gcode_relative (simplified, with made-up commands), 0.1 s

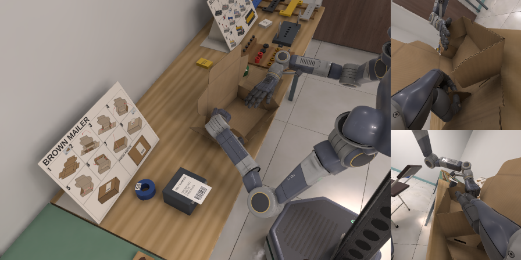R 470 -94 32, -19 47 -86, 16 88 45, 30, tips 57 103 74, 27 143 97, 5 153 102, -18 144 97, -39 121 87. L 573 120 36, 44 -10 -89, -9 99 -15, 0, tips 17 -36 106, 19 -50 107, 7 -46 61, -10 -42 56, -22 -41 51. Base. Camera 66 928 1063, 41 -54 -74, -80 -59 -2

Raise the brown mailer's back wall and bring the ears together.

T1 G91 G1 X6.4 Y0.2 Z-6.3
T1 M100 (thumb) -2.2 0.8 -0.3
